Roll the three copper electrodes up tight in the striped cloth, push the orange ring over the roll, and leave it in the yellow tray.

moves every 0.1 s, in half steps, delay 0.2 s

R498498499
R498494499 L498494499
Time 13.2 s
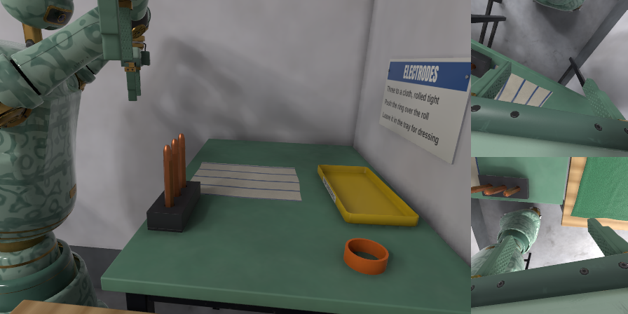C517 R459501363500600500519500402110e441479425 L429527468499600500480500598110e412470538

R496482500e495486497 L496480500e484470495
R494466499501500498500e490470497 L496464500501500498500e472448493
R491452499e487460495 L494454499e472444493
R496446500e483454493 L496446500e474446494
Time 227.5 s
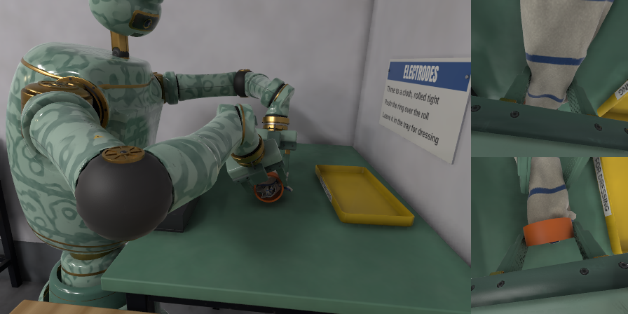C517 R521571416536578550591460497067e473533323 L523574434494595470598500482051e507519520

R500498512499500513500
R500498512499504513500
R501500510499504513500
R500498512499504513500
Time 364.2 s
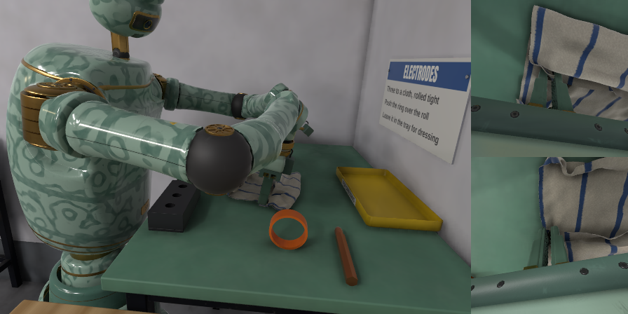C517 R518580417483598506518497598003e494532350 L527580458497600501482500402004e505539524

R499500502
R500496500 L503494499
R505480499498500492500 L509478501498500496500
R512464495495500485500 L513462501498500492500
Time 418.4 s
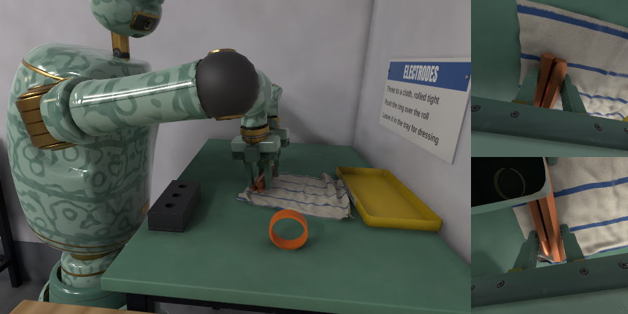C517 R517577430515599505593488466033e496508358 L523577452507599486593489466033e505523531

hold
hold
hold
L500494500499498497500
hold
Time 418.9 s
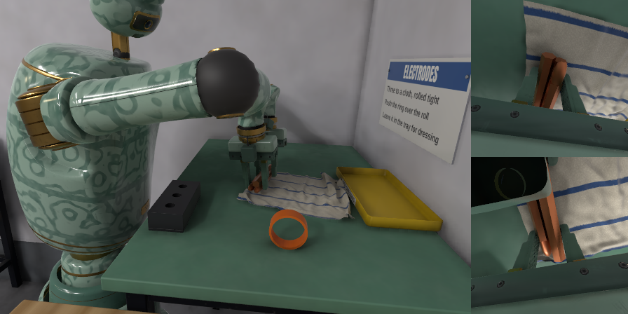C517 R516577431515599505593488466033e496508358 L522577453507599486593489466033e504523531

hold
hold
hold
hold
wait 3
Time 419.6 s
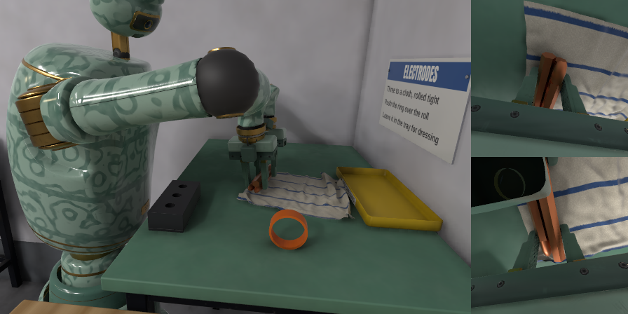C517 R515577431515599505593487466033e496508358 L522577453507599486593488466033e504523531

hold
hold
hold
hold
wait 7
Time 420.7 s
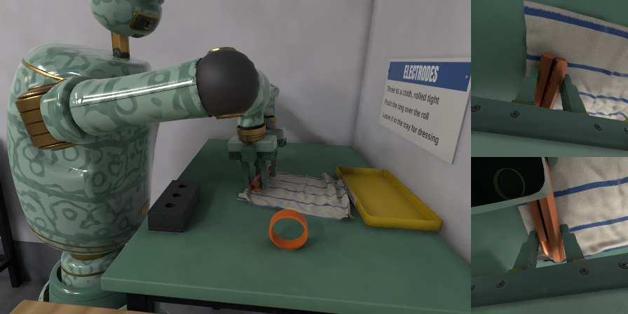C517 R515577431515599505593488466033e496508358 L522577453507599486593488466033e504523531

hold
hold
hold
hold
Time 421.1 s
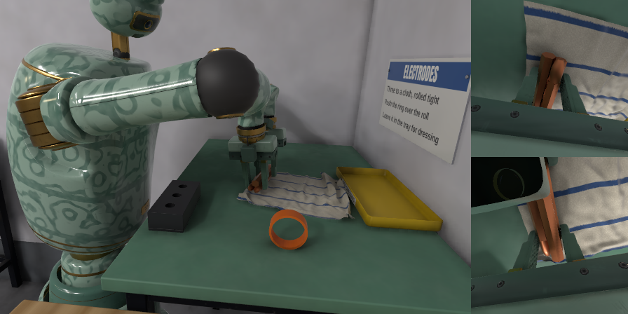C517 R515577431515599506593488466033e496508358 L522577453508599486593488466033e504523531

hold
hold
hold
R496504502504500509500 L500502500502498508500
R495510501506500517500 L500508500506498517500
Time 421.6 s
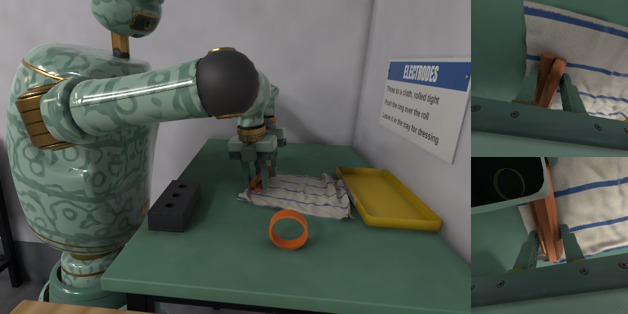C517 R515577431515599505593488466033e496508358 L522577453508599486593488466033e504523531

R497510501507500516500 L501510498505498515500
R497506501506500510500 L501506498504498509500
R495500501501500505500 L500502500
R495498501501498503505
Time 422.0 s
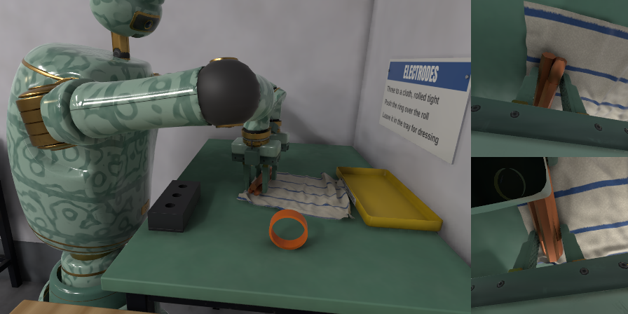C517 R515580431505599509594498466031e496512357 L522579453497599490594499465031e506524528

L500500500
R498498499500500500503
R498498499
R499496497
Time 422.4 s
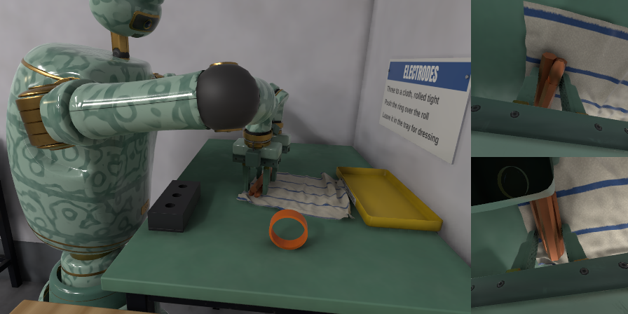C517 R515580431503599510594500466040e496512357 L522580453497599490594500466031e506524528

R498490499
R500482500
R500480500
R498482499500500500492
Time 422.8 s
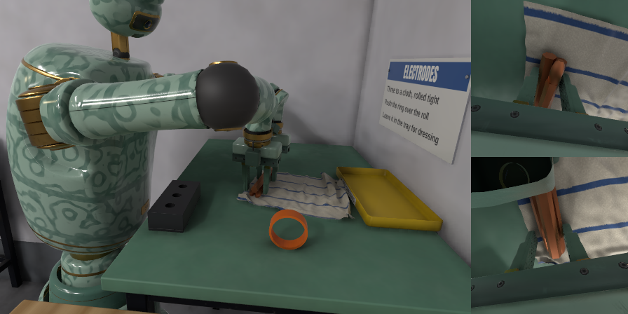C517 R515578431504599510594500466040e496511356 L522580453497599490594500466031e506524528

R499488502
R499494502500500500495
hold
R498500499500500500495
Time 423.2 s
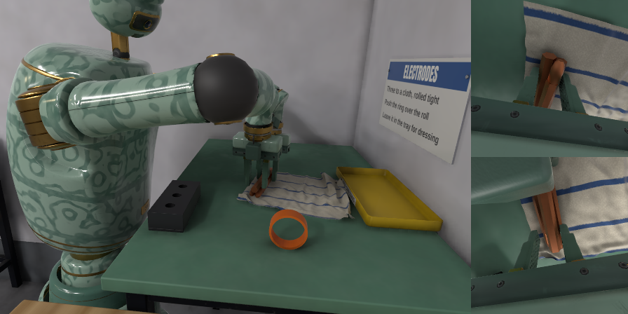C517 R515575431504599510594500466026e496510357 L522580453497599490594499466031e506524528

hold
R499500502
hold
hold
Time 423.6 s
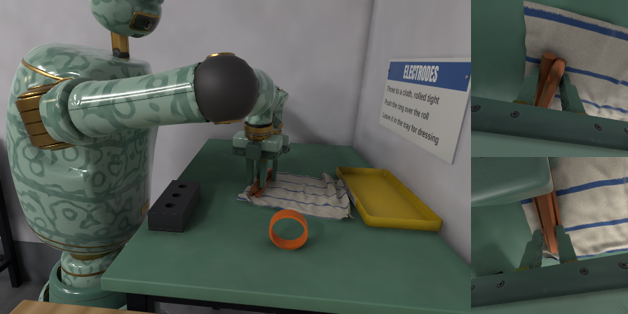C517 R515575431504599510594500466021e496510357 L522580453497599490594500466031e506524528

R497498501
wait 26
L498500499499498502510
L498500499499498502505
L498500499500500500500
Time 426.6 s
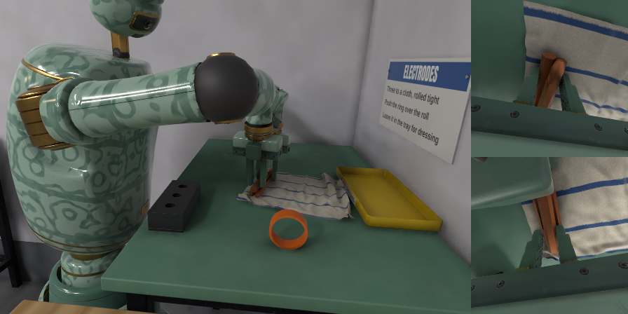C517 R515575431504599510594500466021e496510357 L522580453497599490594500466031e506524528

L499498502500500500505
L499496502
L498494499
L499490497
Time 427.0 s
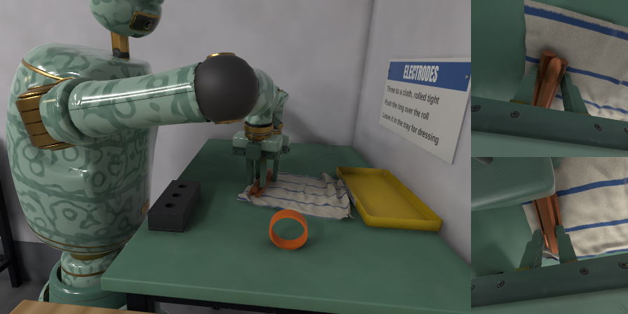C517 R515575431504599510594500466021e496510357 L522580453496599490594500467041e506524528

L498484499
L498480499
L498480499500500500491
L498488496
